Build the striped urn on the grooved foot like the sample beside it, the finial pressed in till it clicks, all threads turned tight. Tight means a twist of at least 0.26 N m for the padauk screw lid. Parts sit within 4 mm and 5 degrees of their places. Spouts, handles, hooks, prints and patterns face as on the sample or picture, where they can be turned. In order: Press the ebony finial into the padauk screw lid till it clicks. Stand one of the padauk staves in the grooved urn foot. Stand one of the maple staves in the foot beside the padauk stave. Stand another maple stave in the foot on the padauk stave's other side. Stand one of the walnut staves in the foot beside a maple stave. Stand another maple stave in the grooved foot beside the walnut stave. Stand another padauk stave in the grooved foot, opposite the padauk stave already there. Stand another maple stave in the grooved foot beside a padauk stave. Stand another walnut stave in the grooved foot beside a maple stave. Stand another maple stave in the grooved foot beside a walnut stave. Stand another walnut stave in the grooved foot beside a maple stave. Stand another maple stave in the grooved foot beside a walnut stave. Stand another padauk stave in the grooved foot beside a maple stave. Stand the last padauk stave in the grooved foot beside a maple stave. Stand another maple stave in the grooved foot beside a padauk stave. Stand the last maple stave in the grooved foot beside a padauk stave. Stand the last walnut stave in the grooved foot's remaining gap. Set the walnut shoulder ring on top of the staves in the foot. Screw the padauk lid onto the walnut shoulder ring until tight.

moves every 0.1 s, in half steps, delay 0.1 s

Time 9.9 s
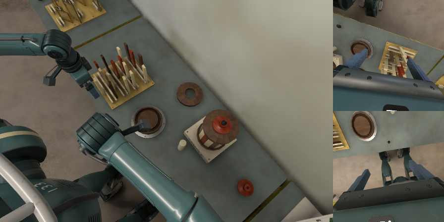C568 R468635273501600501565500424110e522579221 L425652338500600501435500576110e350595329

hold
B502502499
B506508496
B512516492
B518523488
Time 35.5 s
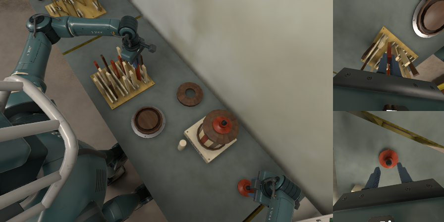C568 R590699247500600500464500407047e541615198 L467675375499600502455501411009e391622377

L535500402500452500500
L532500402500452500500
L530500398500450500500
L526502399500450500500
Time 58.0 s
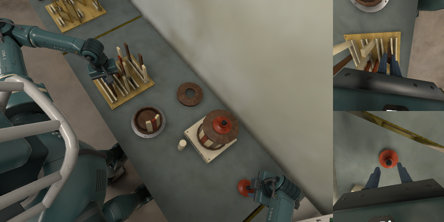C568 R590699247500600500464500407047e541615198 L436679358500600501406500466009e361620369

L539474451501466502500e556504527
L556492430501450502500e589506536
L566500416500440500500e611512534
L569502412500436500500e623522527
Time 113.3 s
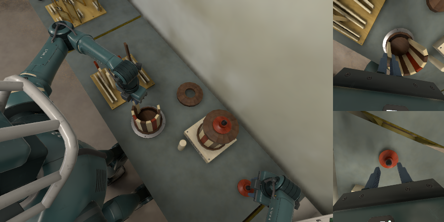C568 R590699247500600500464500407047e541615198 L467677332500600501585500447009e406629376

L500516496
L499518498
L499518498
L500516500
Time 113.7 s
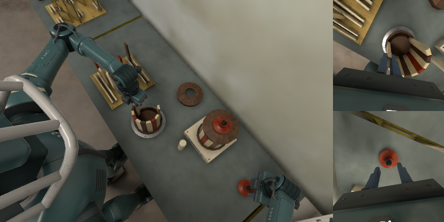C568 R590699247500600500464500407047e541615198 L467680331500600500585500447009e406630376

L500514500
hold
hold
hold
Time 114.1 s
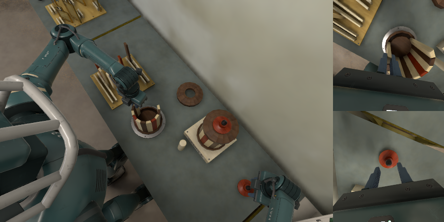C568 R590699247500600500464500407047e541615198 L467683331501600500585500447009e406631376

hold
hold
L498502501
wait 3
L499502503500500500517
hold
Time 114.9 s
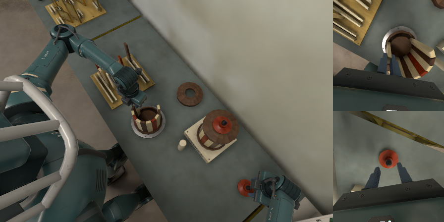C568 R590699247500600500464500407047e541615198 L467683331501600500585499447009e405631376

L500502500
hold
hold
hold
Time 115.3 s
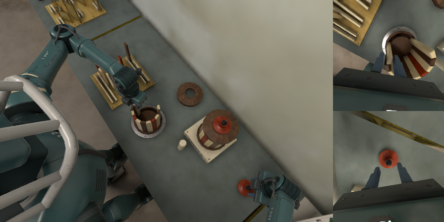C568 R590699247500600500464500407047e541615198 L467683331501600500585499447026e405632376

L500490500
L500472500
L497456514500494500500
L489446537500482500500
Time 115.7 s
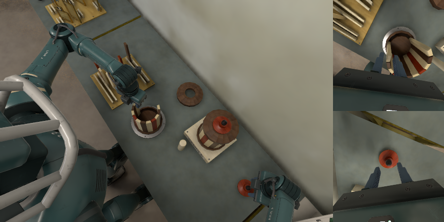C568 R590699247500600500464500407047e541615198 L467679331501600500585499448026e405631376

L480454563500468500500
L470474586498456501500
L464492596498448501500
L462504600501446502500
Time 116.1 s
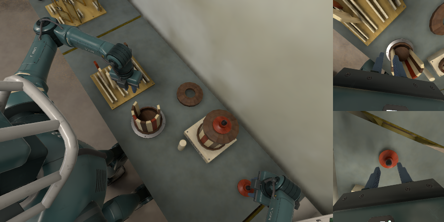C568 R590699247500600500464500407047e541615198 L462671347501600500596499473026e395626377

L461508598501448502500
L460510601500446500500
L462510600500446500500
L462508600503446501500
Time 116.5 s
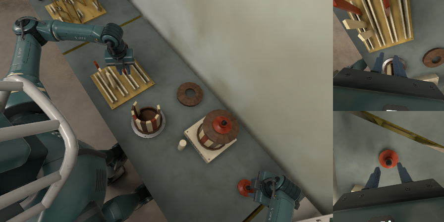C568 R590699247500600500464500407047e541615198 L453673369500600500599500513026e379624375

L464510596503450501500
L465512590500452500500
L471512573500462500500
L481512551503472501500
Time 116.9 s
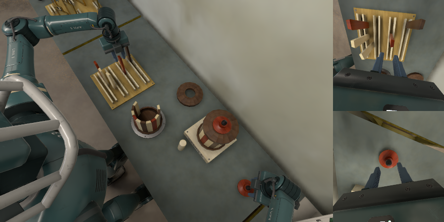C568 R590699247500600500464500407047e541615198 L445675390500600500587500549026e372623373

L490510529503482501500
L494504510
hold
hold
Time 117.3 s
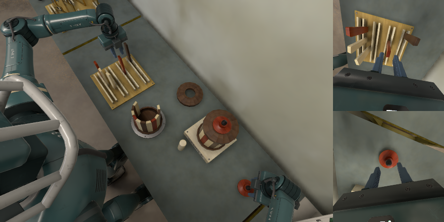C568 R590699247500600500464500407047e541615198 L443677395499600501581500558026e370623373

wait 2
L502510499
L502520499
L500526500
L500528500e504496502
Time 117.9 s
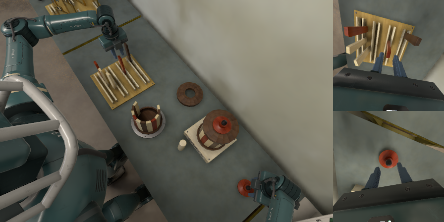C568 R590699247500600500464500407047e541615198 L443679395499600501582500558026e371623373

L502528499e503500501
L501522502e503504501
L500514500
hold
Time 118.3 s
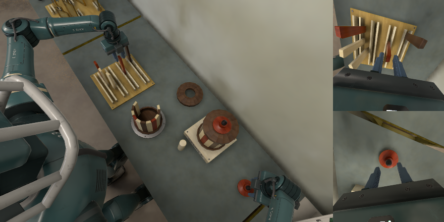C568 R590699247500600500464500407047e541615198 L443685395499600501582500558026e371624373

hold
L500500500500502500474
hold
L500502500500500500500
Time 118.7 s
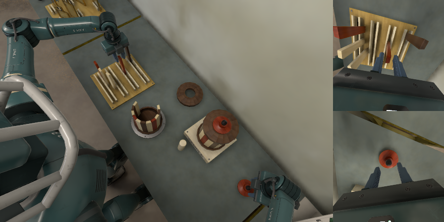C568 R590699247500600500464500407047e541615198 L443685395499600501582500557023e371624373

hold
hold
hold
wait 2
L500482500
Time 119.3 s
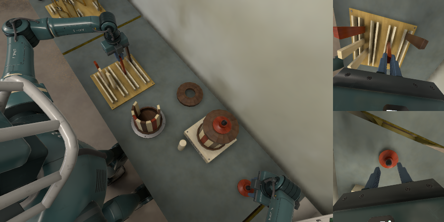C568 R590699247500600500464500407047e541615198 L443685395499600501582500557009e371624373

L501462497500502500500
L504450491500508500500
L513452478500520500500
L525472452500542500500
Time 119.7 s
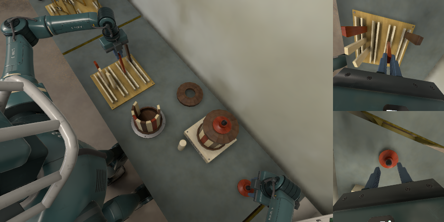C568 R590699247500600500464500407047e541615198 L443678394500600501583500555009e371622373

L536490432500562500500
L541500420498572501500
L543502416498574501500
L543502416500574500500
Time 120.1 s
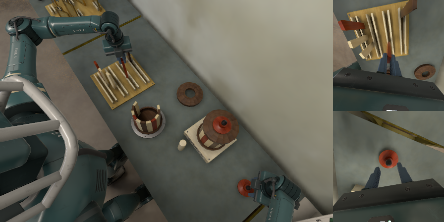C568 R590699247500600500464500407047e541615198 L451675381499600501599500516009e375623374

L544500418500574500500
L545500415498576501500e557506510
L544500418498574501500e565502508
L542500419499570498500
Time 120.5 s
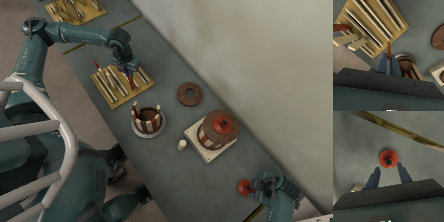C568 R590699247500600500464500407047e541615198 L460675362499600501591501460009e387625376

L541502420499566498500
L532504429500550500500
L525506443500528500500
L517508455499512498500
